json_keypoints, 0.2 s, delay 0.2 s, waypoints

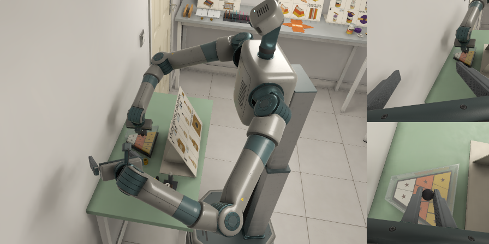R 571 -175 86, -8 -44 -89, -98 19 0, 25. L 669 323 459, 34 -81 -48, -94 -32 -12, 128. Base. Camera 522 1122 1350, -10 -73 -67, -99 9 5
{"right": {"points": [581.0, -121.9, 193.3, 592.7, -179.4, 86.2, 548.9, -171.1, 86.3]}, "left": {"points": [628.6, 420.1, 517.0, 599.5, 299.1, 450.6, 738.5, 346.8, 467.7]}, "base": [0.0, 0.0, 0.000]}

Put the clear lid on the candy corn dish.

{"right": {"points": [580.4, -122.1, 185.4, 587.9, -178.4, 78.3, 553.8, -172.2, 78.2]}, "left": {"points": [628.7, 421.0, 516.7, 599.6, 300.2, 450.2, 738.7, 347.8, 467.5]}}
